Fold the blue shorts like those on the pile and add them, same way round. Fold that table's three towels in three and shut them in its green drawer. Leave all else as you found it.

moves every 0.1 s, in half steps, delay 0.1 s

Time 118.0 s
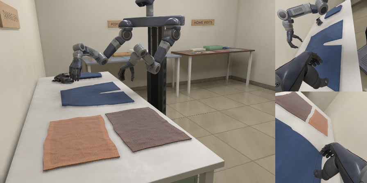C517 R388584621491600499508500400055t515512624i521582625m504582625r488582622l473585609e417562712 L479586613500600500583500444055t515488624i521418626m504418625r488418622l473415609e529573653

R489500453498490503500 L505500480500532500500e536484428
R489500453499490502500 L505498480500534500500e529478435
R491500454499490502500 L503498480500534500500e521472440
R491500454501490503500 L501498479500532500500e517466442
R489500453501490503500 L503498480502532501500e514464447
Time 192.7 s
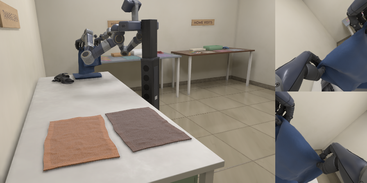C517 R391547830474594522418466546003t516535624i522553626m509553626r487548622l472549609e469559851 L358547790474594523560534428000t522452620i521437627m504442626r487449621l472447609e389556701

B513494443
B512495450
B510496459
B508497467
B506497476
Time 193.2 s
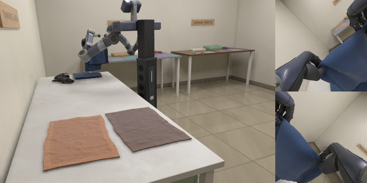C517 R405547856478594526429466561003t515535624i522553626m509554626r487548622l472549609e484559860 L365547823478594527545534417000t522452620i521437627m504442626r487449621l472447609e379556727

B504498485
B501499494
hold
hold
hold
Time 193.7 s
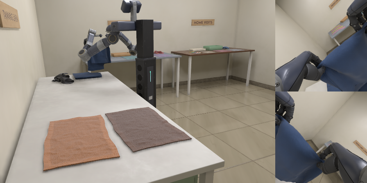C517 R409547860479594527431466564003t515535624i522553626m509554626r487548622l472549609e487559862 L367547829479594528541534416000t522452620i521437627m504442626r487449621l472447609e378556731

hold
hold
hold
hold
hold
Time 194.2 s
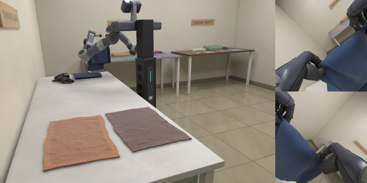C517 R409547860479594527431466564003t515535624i522553626m509554626r487548622l472549609e487559862 L367547829479594528542534416000t522452620i521437627m504442626r487449621l472447609e378556731

R503498499 L503498499
hold
hold
hold
hold
hold
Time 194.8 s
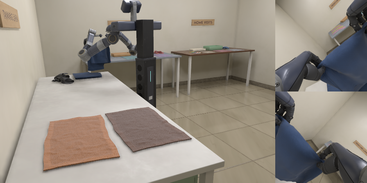C517 R409547860480594527431466564003t515535624i522553626m509554626r487548622l472549609e486559862 L367547829479594528542534416000t522452620i521437627m504442626r487449621l472447609e378556732

hold
hold
hold
hold
hold
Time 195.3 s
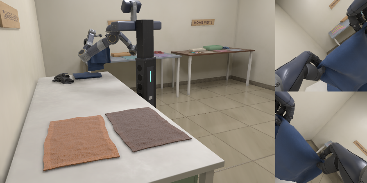C517 R409547860480594527431466564003t515535624i522553626m509554626r487548622l472549609e486559862 L367547829479594528542534416000t522452620i521437627m504442626r487449621l472447609e378556732

hold
hold
hold
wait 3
R498498499500502500500 L493498503500502500500
R489498498500504500500 L483498508500504500500
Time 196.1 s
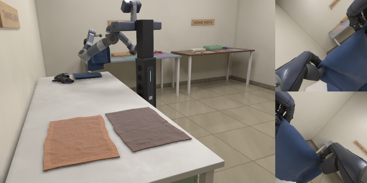C517 R408547860480594527431466564003t515535624i522553626m509554626r487548622l472549609e486559862 L367547829480594528541534416000t522452620i521437627m504442626r487449621l472447609e378556732

R479500498500506500500 L470498513500506500500
R474500499500508500500 L462496518500508500500
R471498500502508501500 L459496518502508501500
R472496503502508501500 L461498519502508501500
R472498503500508500500 L462498518500508500500
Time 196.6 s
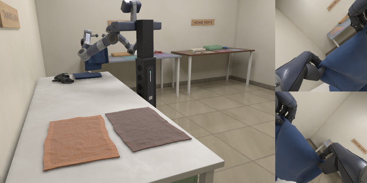C517 R401547861482594529436466569003t515535624i522553626m509554626r487548622l472549609e480556859 L356547834482594529535534413000t522452620i521437627m504443626r487449621l472447609e377554733

R471496504499508502500 L463496519499508502500
R472498506499508502500 L462496521501508503500e491482513
R471498507502508501500 L462498521502508501500
R470498509502508501500 L463498519500508500500
R470498509500508500500 L463496519500506500500
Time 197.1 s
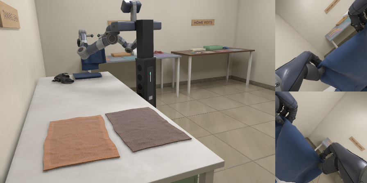C517 R392547862484594530441466573003t515535624i522553626m509554627r487548622l472549609e474552856 L345547840484594530528534410000t522452620i521437627m504443626r487449621l472447609e374550737

R472498510500508500500 L463496519502506501500
R472498510502508501500 L465496520502508501500
R471496512501508503500 L465498520500508500500
R471498512499508502500 L465496520500508500500
R471498512500508500500 L463496519501508503500
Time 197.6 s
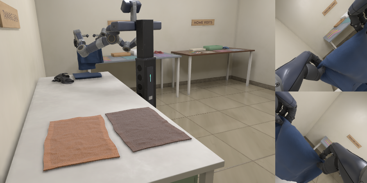C517 R382547866486594531447466578003t515535624i522553626m509554627r487548622l472549609e468547853 L335547846487594531521534408000t522452620i521437627m504443626r487449621l472447609e373545744

R470498513500508500500 L465496520501508503500
R468498515502506501500 L465498520500506500500
R467500517502504501500e481472489 L462500521500504500500
R464506522 L460504524
R463510526 L459508526
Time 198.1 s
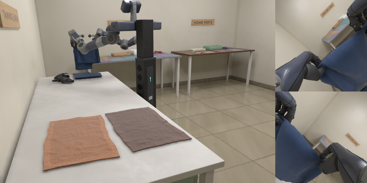C517 R372548870488594532451466580003t515535624i522552626m509554627r487548622l472549609e462541849 L323548852488594532516534407000t522452620i521437627m504443626r487449621l472447609e373539753

R466516526 L464514522
R472518520 L473518516
R487520508 L487520506
R502522494502500501500 L500520493503500502500
R513526480503500502500 L510524478e500528471
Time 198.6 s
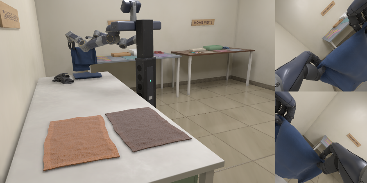C517 R365553873488594533451466580003t514535624i522552626m509554627r487548622l472549609e460540846 L317554855488594533516534407000t522452620i521437627m504443626r487449621l472447609e374538759

R518528469503500502500 L516526465503498502500
R520530463503502502500 L518528459503498502500
R519530460503502502500 L519530457503500502500
R518528462504500501500 L519528460504500501500
R519526464i496472486 L517524463504500501500
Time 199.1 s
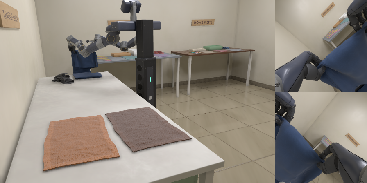C517 R369561865486592536452462579003t514535624i522552626m509554627r487548622l472549609e462547845 L320561847486592535516537409000t522452620i521437627m504443626r487449621l472447609e374547749

R518526466503500502500 L517524463
R518526466503500502500 L517524463503500502500
R519524464504500501500 L517524463
R517522463t507543476 L517522461504500501500
R517522463503500502500e503512492 L517522461504500501500
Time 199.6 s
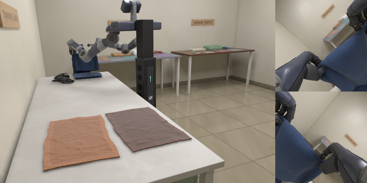C517 R373569854485591539452459578003t514535624i522552626m509554627r487548622l472549609e464555842 L324569836485591539515541410000t522452620i521437627m504443626r487449621l472447609e380560737

R519522464503500502500 L516522462
R517518471 L516516469502500501500
R513512480503500499500 L513510477
R508506491 L506504487502500501500
Le499498494
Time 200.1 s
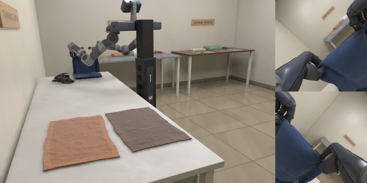C517 R375573848484590542452456576003t514535624i522552626m509554627r487548622l472549609e465558841 L327573829484590541515543411000t522452620i521437627m504443626r487449621l472447609e385566732

hold
hold
hold
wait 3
R507500493 L506500492
R510506485 L509504482
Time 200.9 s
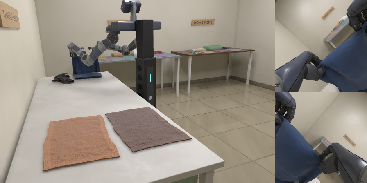C517 R375573847485590541452456576003t514535624i522552626m509554627r487548622l472549609e465558840 L327574829484590541514543411000t522452620i521437627m504443626r487449621l472447609e385566731

R514510476502500501500 L512508474503498499500
R516514469503500502500 L514512468504498501500
R517516468503500502500 L514514464504500501500
R517518468503502502500 L516516465503500502500
R516518469504502501500 L515516467503500502500
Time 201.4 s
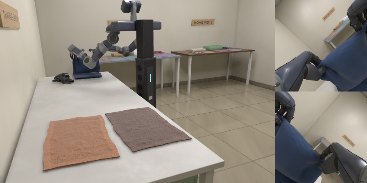C517 R378578839483588544454454575003t514535624i522552626m509554627r487548622l472549609e466561837 L330577821483588544515546413000t522452620i521437627m504443626r487449621l472447609e391573726

R516518469 L515518467504500501500
R516518469504500501500 L514518468504500501500
R516522469 L514518468504500501500
R516522469503500502500 L514518468504498501500
R516522469505500503500 L514520468505498503500
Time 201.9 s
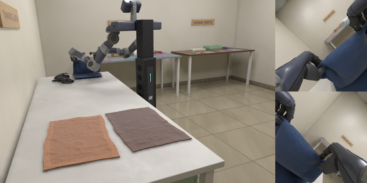C517 R381583831482587547454451574003t514535624i522552626m509554627r487548622l472549609e466565833 L333583813483586547515550414000t522452620i521437627m504443626r487449621l472447609e400579722

R516524469506500502500e501508488 L514522468505500503500e530520487
R516524472506500502500 L514522468506500502500e529516488
R513524473504500501500 L513522470506500502500
R513526473504500501500 L512522472
R515528474506500502500 L513524473504500501500
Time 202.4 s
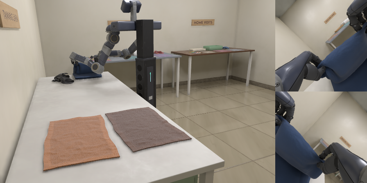C517 R384590823481584551455446571003t514535624i522552626m509554627r487548622l472549609e467567829 L336590805481584551513554417000t522452620i521437627m504443626r487449621l472447609e409585720

R515526474506500502500 L513524473506500502500
R514528476506500502500 L513526473508500503500
R514528476506500502500 L512526474507500504500
R514530476506500502500 L511526473505500503500
R513530477505500503500 L509526475506500502500
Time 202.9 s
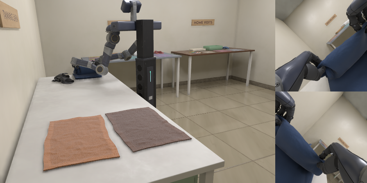C517 R387598817479580556456441568003t514535624i522552626m509554627r487548622l472549609e467570824 L338598799479580556512559420000t522452620i521437627m504443626r487449621l472447609e418589721

R513532477508500503500 L511528476506498502500
R512532479506500502500 L511528476506498502500
R509526482504500501500 L508522481506500502500
R508518488503500502500 L506516487
R506510494 L506506492502500501500
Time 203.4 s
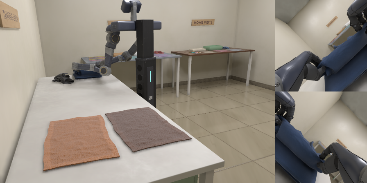C517 R389605812477577560457437565003t514535624i522552626m509554627r487548622l472549609e468572818 L340605794478577560511563423000t522452620i521437627m504443626r487449621l472447609e424591722

hold
L503496499
hold
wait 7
R504502498 L502498497
R506504494503500499500 L504502493502500501500
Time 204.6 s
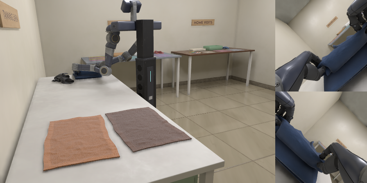C517 R389606812477577560458437565003t514535624i522552626m509554627r487548622l472549609e468572818 L340606793478577560511563423000t522452620i521437627m504443626r487449621l472447609e425591722

R508508491 L506504492
R508512491503500499500 L507506490503500502500
R509514489 L508508488
R509512489503500499500 L507508490503500502500
R510510492 L506506492
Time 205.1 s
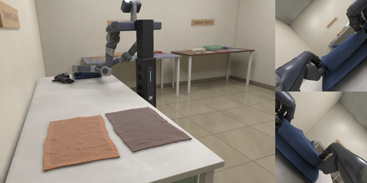C517 R390608809477575561457435563003t514535624i522552626m509554627r487548622l472549609e468573816 L341608791477575562510565424000t522452620i521437627m504443626r487449621l472447609e427592723

R508508496502502501500 L504504493
R507504497 L503500495
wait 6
R503498499500500500500
hold
hold
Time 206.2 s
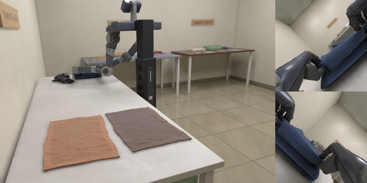C517 R390609808477574563458434563003t514535624i522552626m509554627r487548622l472549609e468573814 L342610790477575562509565425000t522452620i521437627m504443626r487449621l472447609e428592723

hold
Rt506542478i496473487
Rt505537482i497477489m496487493r500501500l500502500 Lt498478487i499526489m500510494r500497501l499498501
Rt503516494i499495497m495501497r499511501l498511501 Lt495497498i500511495m500499497r500490501l498490501
Rt501492500i499513500m497513499r499521500l499523501 Lt493520504i500496498m500488499r500480501l499483501
Rt501485501i499518500m498519500r500521499l500520500 Lt493526505i500491499m501486500r501484500l501483500
Rt501482501i499521499m499516499r501514499l501512499 Lt493528503i500489499m500486500r501491499l501488499
Ri500512498m499509499r501507499l502507499 Li500493500m500494500r500494499l501493499
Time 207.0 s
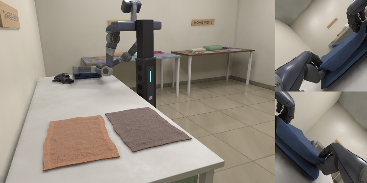C517 R391609808477574563458434563026t515527625i521566626m505569626r487569622l471570610e468573814 L342610790476575562510565425025t516471624i521431625m504431625r487431622l472430610e428592723

Rt500496500i500503499m500501499 Lt499505500i500498500
Rt500501500 Lt501498500r500497500
Li500501500
Ri500499500
hold
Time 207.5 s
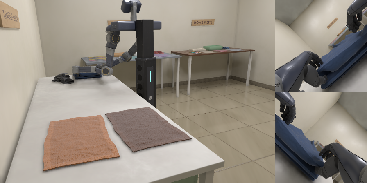C517 R391609808477575563458434563037t515521625i521573625m504573625r487573621l473575610e468573814 L342610790477575562510566425037t515479624i521428625m504427625r488427622l472425609e428592723

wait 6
R507500493 L506498492502500501500
R511500483 L509496482
R515496474501498498500 L515492474
R517490471 L517490471
R516486472 L517486471
